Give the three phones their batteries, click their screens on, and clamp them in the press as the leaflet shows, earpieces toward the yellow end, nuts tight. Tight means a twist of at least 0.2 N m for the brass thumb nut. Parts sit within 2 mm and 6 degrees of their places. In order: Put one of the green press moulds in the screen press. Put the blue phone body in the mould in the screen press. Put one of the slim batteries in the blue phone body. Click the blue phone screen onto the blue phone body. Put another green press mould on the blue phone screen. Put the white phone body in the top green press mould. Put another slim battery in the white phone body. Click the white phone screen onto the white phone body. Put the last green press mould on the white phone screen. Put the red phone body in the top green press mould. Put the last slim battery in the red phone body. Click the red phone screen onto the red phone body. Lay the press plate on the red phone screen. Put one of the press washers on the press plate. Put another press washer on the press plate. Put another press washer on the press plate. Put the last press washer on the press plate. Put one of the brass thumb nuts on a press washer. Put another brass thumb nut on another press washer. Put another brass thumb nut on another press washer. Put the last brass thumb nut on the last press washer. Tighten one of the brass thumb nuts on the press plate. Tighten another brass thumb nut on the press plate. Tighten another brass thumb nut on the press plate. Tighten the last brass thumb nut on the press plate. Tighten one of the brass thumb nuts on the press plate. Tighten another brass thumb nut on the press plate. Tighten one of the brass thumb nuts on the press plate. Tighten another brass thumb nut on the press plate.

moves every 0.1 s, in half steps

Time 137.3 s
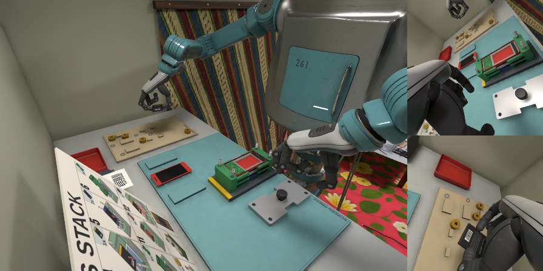C531 R462578424511599496403510479020t517523607i517571608m506545563e504537502 L549571329500600500582500443040t515491616i515416617m506456574e631552308

R584492401500454503500
R587496404500450503500
R589498408499446504500
R591500412497442503500
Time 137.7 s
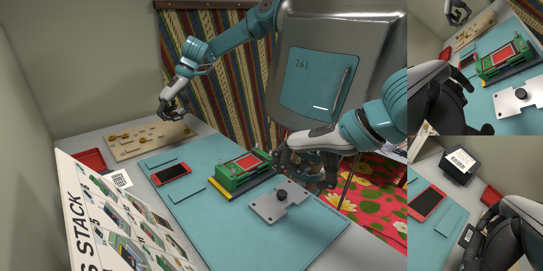C531 R481578405509600500418507444020t517523607i517571608m506545563e502543491 L549571329500600500582500443040t515491616i515416617m506456574e631552308

R592502416497436503500
R594500423497430503500
R597500429497426503500
R599500433496422502500
